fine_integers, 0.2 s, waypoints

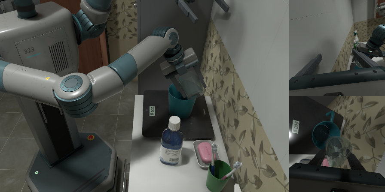R 567 365 193, 32 38 -87, 52 70 49, 75. L 488 518 431, 91 -28 -31, -34 -93 -17, 128. Camera 946 -275 786, -54 52 -66, 69 72 1
56677,36527,19300,9173,27201,7088,7546,48825,51807,43095,24243,-5841,17969,12800

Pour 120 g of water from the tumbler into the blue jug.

55819,36780,19378,11120,29408,7933,6193,48806,51774,43115,24237,-5850,17988,12800
